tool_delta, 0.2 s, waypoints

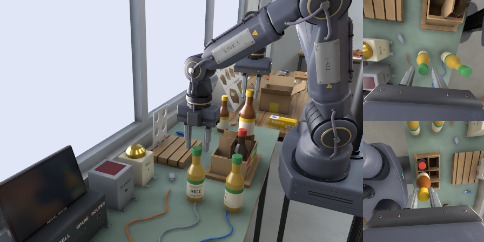R 231 271 941, 0 100 0, -92 0 40, 27. L 52 373 757, 0 100 0, 92 0 -40, 44. Base. Camera 555, 1 37 93, 100 -2 0

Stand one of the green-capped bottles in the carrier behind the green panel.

R500500551500501501473 L500500523501500499460 B500501500
